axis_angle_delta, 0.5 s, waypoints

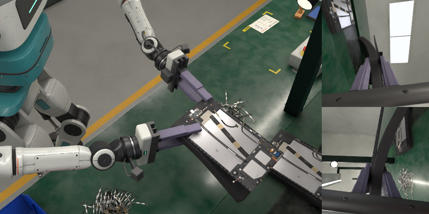R 659 -318 974, 88 46 -10, -13 3 -99, 26. L 685 -205 977, 68 -72 -11, 12 -3 99, 26. Camera 638 -953 1783, -7 66 -75, 99 10 -1

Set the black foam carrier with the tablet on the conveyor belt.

right position: 4.4 -3.1 1.5; rotation: 0.38 0.86 -0.34 1.5; gripper: 2.2
left position: 4.3 -3.0 1.5; rotation: 0.25 0.96 0.09 1.8; gripper: 2.5
